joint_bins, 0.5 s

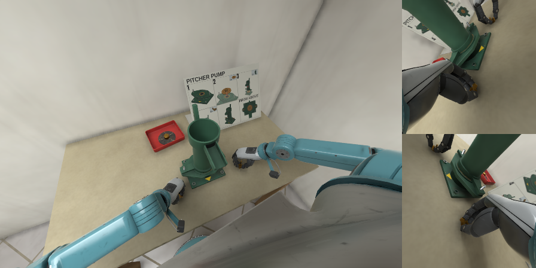R joints -25 67 -7 117 55 -29 -7, 326 -341 16, 0 0 -100, 83 55 0, 10, tips 15 35 125, 23 60 125, 7 60 126. L joints 41 21 -85 111 10 -66 47, 331 -40 17, 0 0 -100, -72 69 0, 10, tips 16 -34 124, 24 -58 125, 6 -59 126. Torso joints 320. Base. Head -28 50. Camera 132 -36 611, 57 -30 -77, -46 -89 0

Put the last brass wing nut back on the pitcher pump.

94 147 167 150 131 125 147 0 128 128 128 128 128 128 128 128 128 139 129 132 149 141 106 129 0 127 128 128 128 128 128 128 128 128 128 128 128 128 128 128
